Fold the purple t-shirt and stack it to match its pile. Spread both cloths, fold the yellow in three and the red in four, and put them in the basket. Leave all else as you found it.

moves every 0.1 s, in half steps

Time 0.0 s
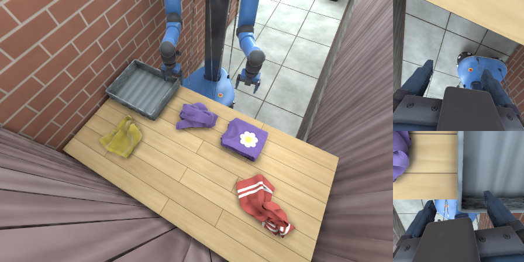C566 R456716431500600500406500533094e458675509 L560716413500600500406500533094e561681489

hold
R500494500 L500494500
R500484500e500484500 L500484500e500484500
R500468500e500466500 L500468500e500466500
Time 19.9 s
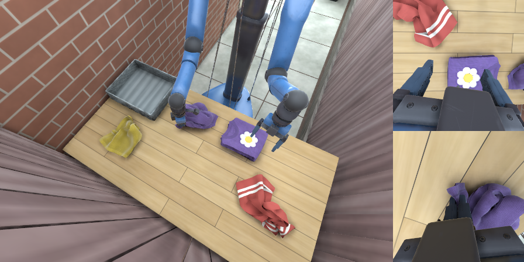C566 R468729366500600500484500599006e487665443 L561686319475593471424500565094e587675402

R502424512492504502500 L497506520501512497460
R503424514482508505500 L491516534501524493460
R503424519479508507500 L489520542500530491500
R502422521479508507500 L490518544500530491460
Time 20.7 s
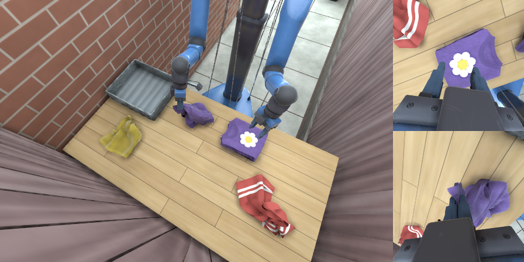C566 R469696373490595470493529595006e491676459 L557693336476595481456507589050e586680412

R499430503476508502500 L489512535497526495500
R498430505476508502500 L489514535497526495500
R500430504475506500500 L487514534497526495500
R500430504475506500500 L487514534497526495500
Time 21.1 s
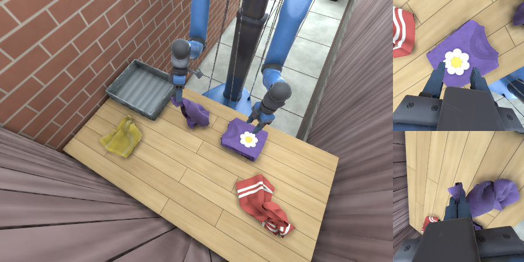C566 R469680374487588453498547588006e492678462 L554696343476596484475510596050e586682418

R498430505476508502500 L489514533497526495500
R500430504476508502500 L489514533497528495500
R500428504474508503500 L489514533498528496500
R500432504476508502500 L489512531498524496500
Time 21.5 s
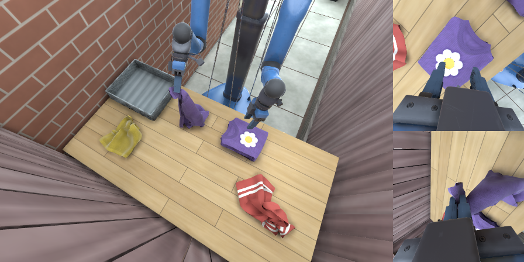C566 R469665375483577439502562578006e492678463 L552699351477596486496513599050e587684423

R499458503485504501500 L493508520498514496500
hold
hold
hold
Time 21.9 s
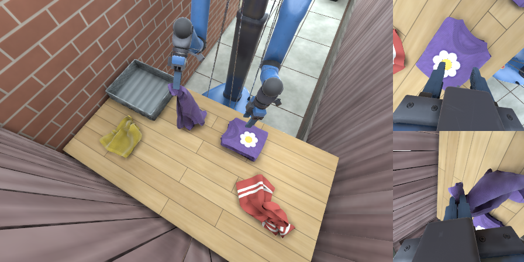C566 R468661375482574436503566575006e492678463 L551700352477596487500514599050e587684425

hold
hold
hold
hold
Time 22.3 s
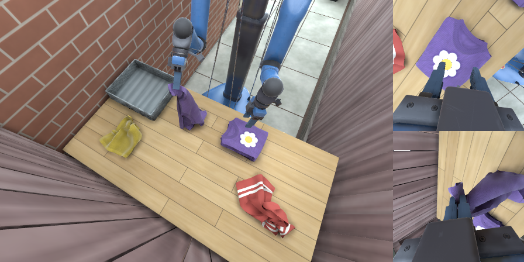C566 R468661375482574436503566575006e492678463 L551700352477596487500514599050e587684425

R500498500499500498500
hold
hold
hold
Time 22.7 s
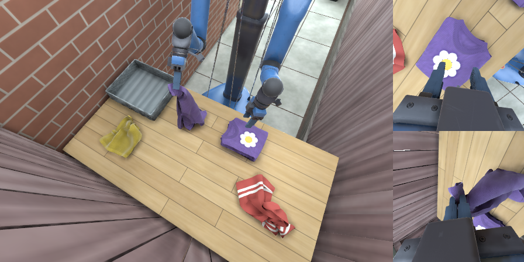C566 R468661375482574435503566575006e492678463 L551700352477596487500514599050e587684425

hold
hold
hold
hold
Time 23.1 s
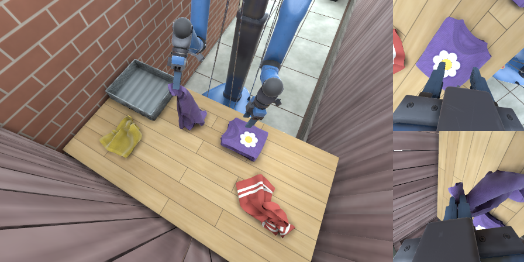C566 R468661375482574435503566575006e492678463 L551700352477596487500514599050e587684425

hold
hold
hold
hold
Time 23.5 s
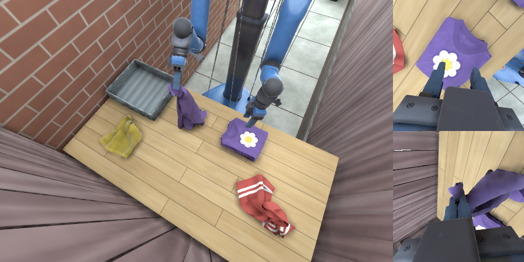C566 R468661375482574435503566575006e492678463 L551700352477596487500514599050e587684425

hold
hold
hold
hold
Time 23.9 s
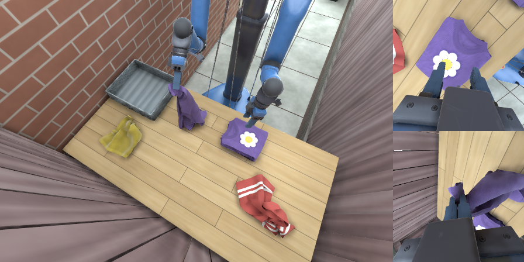C566 R468661375482574435503566575006e492678463 L551700352477596487500514599050e587684425

hold
hold
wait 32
R500494500e500494500 L501494502e500494500
R500482500e500482500 L501482502e500482500
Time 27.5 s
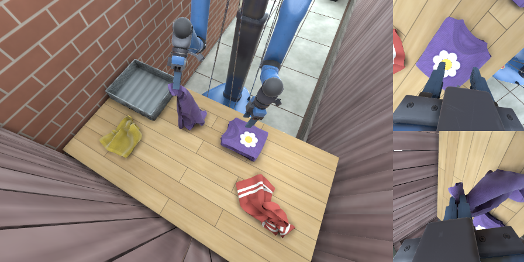C566 R468661375482574435503566575006e492678463 L551700352477596487500514599050e587684425

R501466502e500468500 L500466500e499468498
R501454502e500458496 L500454500e500460496
R500448500e498454492 L500448500e499458494
R500454500e500458496 L500454500e498458496
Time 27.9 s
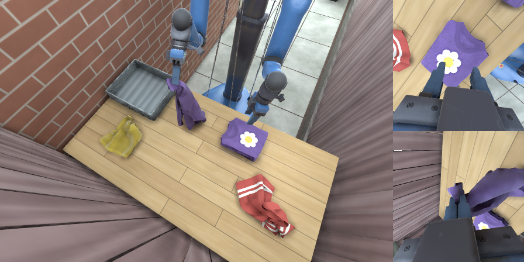C566 R468651375482574435503566575006e492669462 L551690352477596486500514599050e587676424

R500460500e500460500 L500462500e500460500
R501460502e500460500 L501460502e500460500
R501460502e500460500 L501460502e500460500
R501460502e500460500 L500460500e500460500
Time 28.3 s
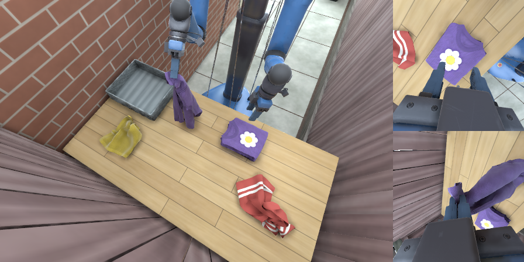C566 R468642375482574435503566575006e492660462 L551681352477596487500514599050e587667424

R500462500e500460500 L500462500e500460500
R500460500e500460500 L500460500e500460500
R500464500e502462504 L501464502e501460502
R500474500e503466510 L501474502e503462505
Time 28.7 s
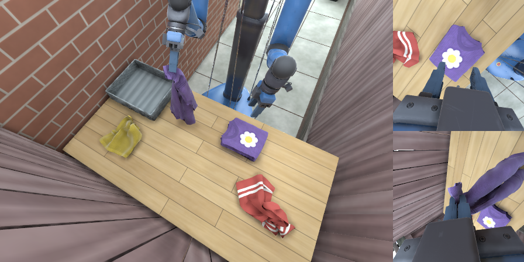C566 R468634375482574435503566575006e492652462 L551673352477596487500514599050e587658424

R501488502e502482508 L500488500e503478505
hold
hold
L500498500
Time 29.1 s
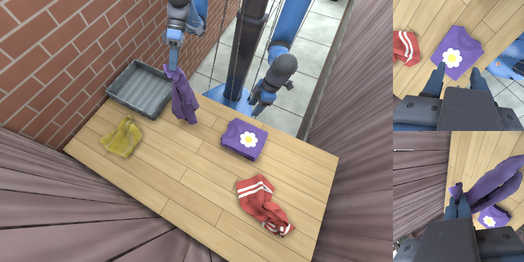C566 R469633375482574436503566575006e492650464 L551671352477596487500514599050e587655425

hold
hold
hold
hold
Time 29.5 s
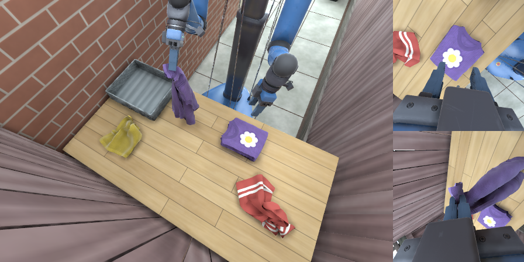C566 R468633375482574435503566575006e492650463 L551671352477596487500514599050e587655425

hold
hold
hold
hold
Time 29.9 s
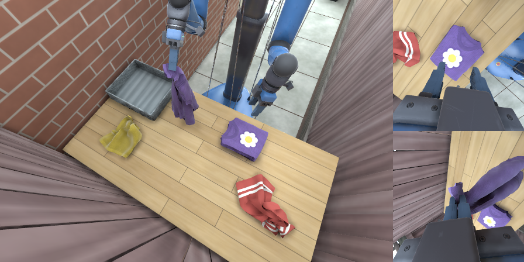C566 R468633375482574435503566575006e492649463 L551671352477596487500514599050e587655425

hold
hold
hold
hold
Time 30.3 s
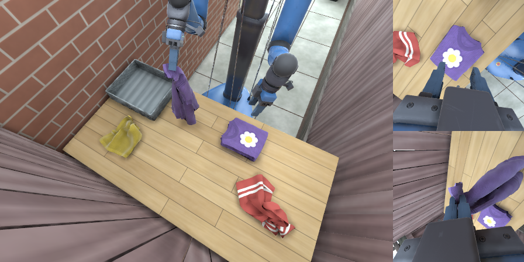C566 R468632375482574435503566575006e492649463 L551671352477596487500514599050e587655425

hold
hold
hold
hold
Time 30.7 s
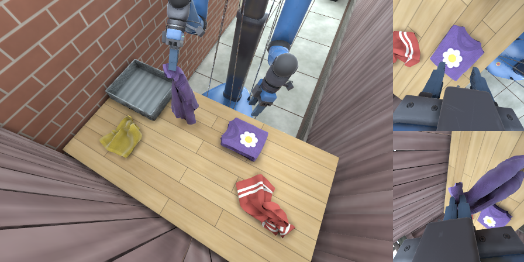C566 R468633375482574435503566575006e492649463 L551671352477596487500514599050e587655425

hold
hold
hold
hold
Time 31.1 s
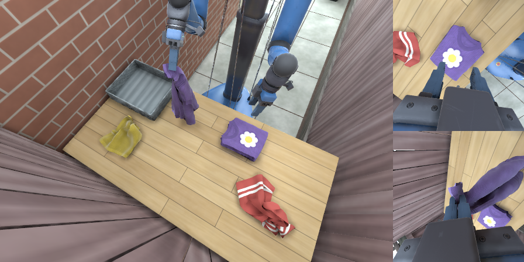C566 R468632375482574435503566575006e492649463 L551671352477596487500514599050e587655425

hold
R500490500498502501500 L485510506504504507510
R499482498496502500500 L471522509506510515500
R499478498493502499500 L467526511508510519500
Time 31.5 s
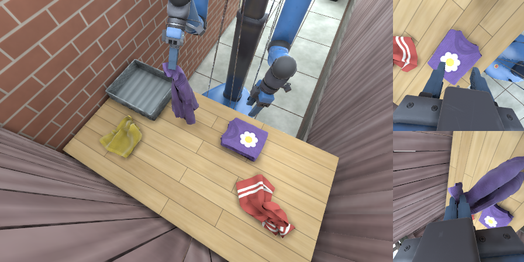C566 R468631375481573435504567574006e492649463 L548674353472595490502511599051e587655426

R500478500493502499500 L469524510508510519500
R500478500495502498500 L469524510505510518500
R500480500495502498500 L467524511505510518500
R500480500494502501500 L467522511507510517500
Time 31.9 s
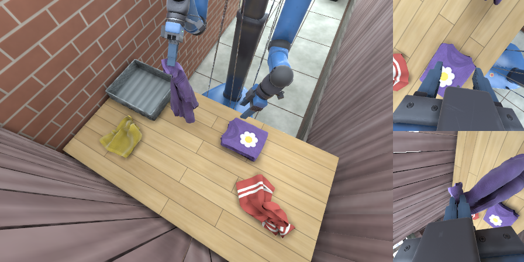C566 R468626375481570432506570571006e491649462 L541679355459591497509507599060e588656427

R500478500494502501500 L469522510507510517500
R499478498493502499500 L468524508506510520500
R499478498493502499500 L467524511506510520500
R500478500495502498500 L467522511507510517500
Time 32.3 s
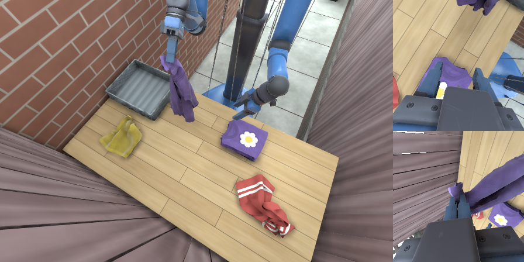C566 R468622374480567429506574568006e491648461 L534684357448585505515504599060e588656428

R500480500495502498500 L469522510507510517500
R500480500494502501500 L469522510507510517500
R500478500494502501500 L469522510507510517500
R502478499493502499500 L469522510505510518500
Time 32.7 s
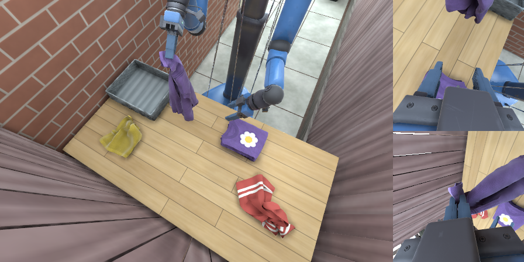C566 R468617374479564426507577564006e491647459 L526690360437577515523500597060e588656426

R499480498 L472520511505508518500
R500488500497500499500 L483512507504504512500
hold
hold
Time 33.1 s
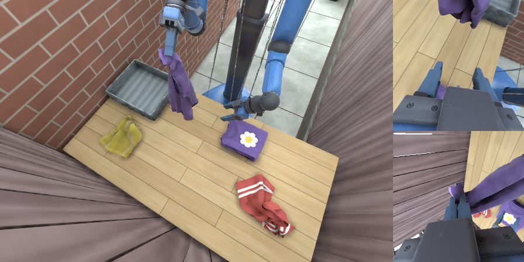C566 R468615374479562424508578562006e491647458 L522693361432570519527500596060e588655426

L501498502
hold
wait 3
R500498500
hold
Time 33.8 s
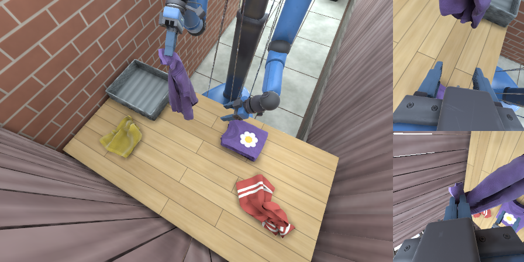C566 R468614374479562424508578562006e491647458 L523693361432571519527500596060e588655426

L489508508502504504500
L471524522504510512500
L458534532507514517500
L453538535508516519500
